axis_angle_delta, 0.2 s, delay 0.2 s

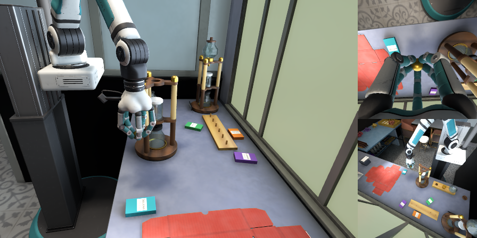R 325 -387 194, 0 -1 -100, 91 42 0, 22, tips 0 -19 146, 18 -6 146, 11 15 147, -11 16 146, -18 -5 147. Base. Camera 326 -981 531, 20 88 -43, 98 -20 4

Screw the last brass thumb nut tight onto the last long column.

position: 0.3 1.0 6.8; rotation: 0.00 0.00 1.00 32.0; gripper: 0.7; thumb: 0.0 1.1 -0.6; index: -1.4 0.4 -0.7; middle: -1.0 -1.4 -0.9; ring: 0.7 -1.2 -0.8; little: 1.6 0.5 -0.9
base: 0.0 0.0 0.0
